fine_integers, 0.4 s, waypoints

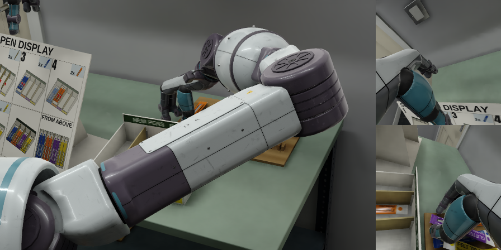R 747 -346 36, -13 13 -98, 69 72 1, 15, tips 22 33 153, 23 83 155, 8 54 93. L 783 6 321, 0 0 -100, -100 0 0, 119, tips 22 14 152, 30 -130 154, 6 -130 154. Base. Camera -589 -543 852, 85 10 -52, 9 -99 -5
74651,-34584,3598,-11111,-27551,-1147,1536,2176,3287,15313,2324,8283,15470,827,5442,9293,78302,616,32126,22217,-22210,-3,11900,2153,1358,15193,2991,-12962,15359,582,-13015,15447,0,0,0

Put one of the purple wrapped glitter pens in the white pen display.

74651,-34584,3198,-11126,-27614,-1019,1553,2176,3387,15313,2296,8355,15508,824,5438,9299,78293,625,32131,22216,-22208,-3,11900,2153,1358,15193,2991,-12962,15359,582,-13015,15447,-25,-54,-4
